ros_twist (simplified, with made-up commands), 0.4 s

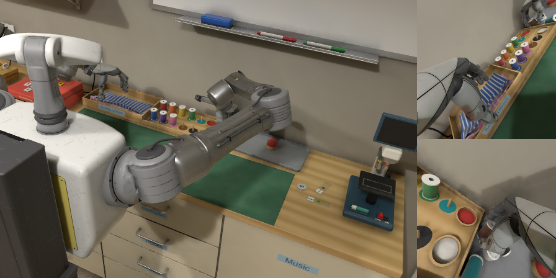R 770 -145 29, 1 0 -100, 100 -4 1, 25, tips 16 33 133, 24 73 135, 6 74 135, -11 77 131. L 656 288 118, 12 -6 -99, -88 46 -14, 77, tips 11 -4 134, 25 -97 135, 6 -98 135, -12 -98 131. Base. Camera -465 -562 851, 77 30 -56, 40 -91 7

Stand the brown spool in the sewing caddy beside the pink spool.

right_twist: {linear: {x: 0.000, y: 0.000, z: 0.000}, angular: {x: 0.00, y: 0.00, z: 0.00}}
right_gripper: {position: 0.037}
right_thumb: {thumb_x: -0.002, thumb_y: -0.016, thumb_z: 0.002}
right_index: {index_x: 0.003, index_y: 0.010, index_z: 0.002}
right_middle: {middle_x: 0.000, middle_y: 0.005, middle_z: 0.002}
right_ring: {ring_x: 0.000, ring_y: 0.000, ring_z: 0.000}
left_twist: {linear: {x: 0.000, y: 0.000, z: 0.000}, angular: {x: 0.00, y: 0.00, z: 0.00}}
left_gripper: {position: 0.077}
left_thumb: {thumb_x: 0.000, thumb_y: 0.000, thumb_z: 0.000}
left_index: {index_x: 0.000, index_y: 0.000, index_z: 0.000}
left_middle: {middle_x: 0.000, middle_y: 0.000, middle_z: 0.000}
left_ring: {ring_x: 0.000, ring_y: 0.000, ring_z: 0.000}
cmd_vel: {linear: {x: 0.000, y: 0.000}, angular: {z: 0.000}}
